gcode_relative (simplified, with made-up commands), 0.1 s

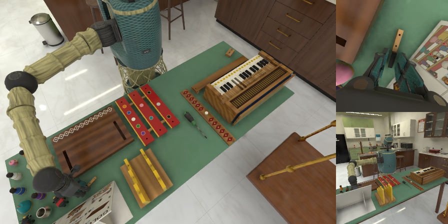R 850 -595 32, 9 5 -99, 88 46 10, 27. Base. Camera 1082 -238 890, -45 20 -87, 42 91 -1

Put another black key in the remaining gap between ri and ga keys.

G91 G1 X0.0 Y0.0 Z0.0 A0.0 B0.0 C0.0 S6.8
